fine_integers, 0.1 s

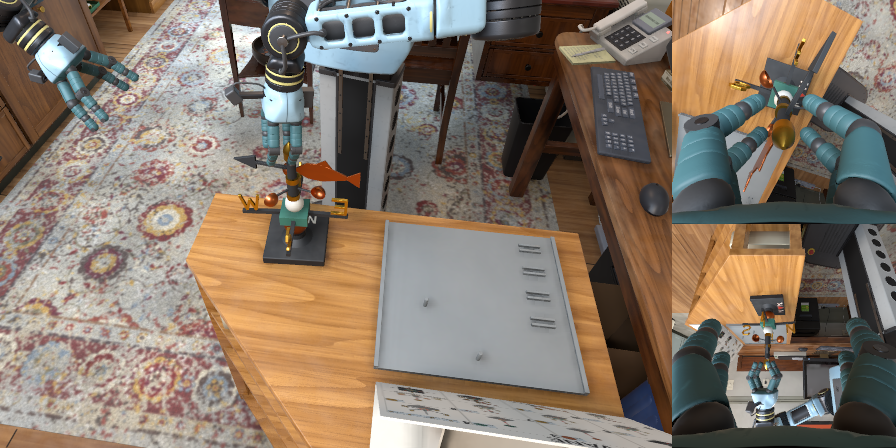R 428 -334 1068, -14 63 -76, -98 -21 0, 112, tips 19 -66 131, 19 66 131, -19 66 131, -19 -66 131. L 427 9 1042, 7 -11 -99, -84 -55 0, 33, tips 19 25 131, 19 -25 131, -19 -25 131, -19 25 131. Base. Camera 1004 319 1584, -62 -22 -75, -34 94 1
42839,-33353,106767,-20266,16343,7397,11170,1856,-6587,13115,1857,6573,13120,-1857,6578,13118,-1857,-6575,13119,42661,912,104210,27024,-14588,1845,3317,1890,2464,13064,1857,-2473,13072,-1857,-2455,13113,-1857,2486,13118,0,0,0

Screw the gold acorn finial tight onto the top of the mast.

42860,-33350,106774,-20264,16337,7384,11170,1856,-6583,13116,1857,6567,13123,-1857,6567,13123,-1857,-6567,13122,43276,1752,104304,30547,-5714,2130,3318,1890,2469,13061,1857,-2485,13070,-1857,-2507,13119,-1857,2495,13112,1,0,0
